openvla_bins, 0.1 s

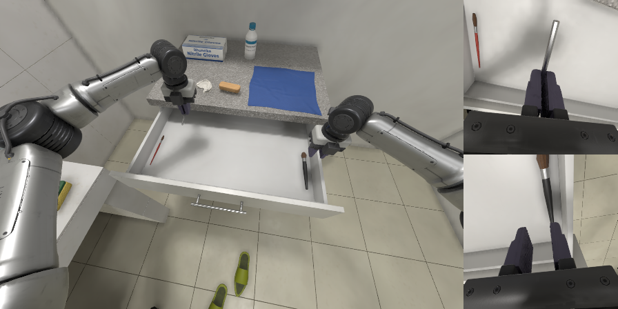R 293 -10 531, 0 51 86, 99 14 -8, 27. L -168 -167 564, 0 51 86, 100 5 -3, 5. Camera 605, 0 -51 -86

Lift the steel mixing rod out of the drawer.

done
